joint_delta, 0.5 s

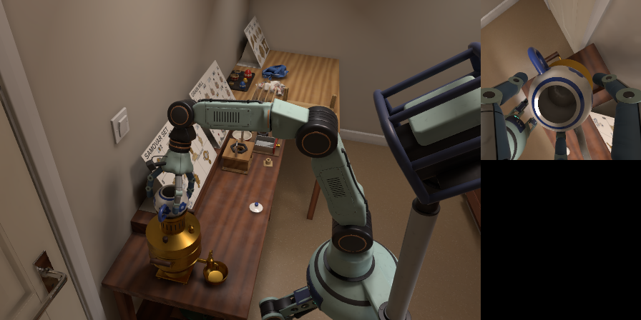R joints 22 10 77 25 79 56, 501 -95 330, 20 30 -93, 16 -95 -27, 112, tips 0 -65 147, 55 32 147, -55 32 147. Torso joints 144. Base. Camera 474 652 1039, -17 -78 -61, -98 17 6

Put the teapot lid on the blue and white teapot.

R513496474501532501503t500500500i502501500m498501500 B500500500
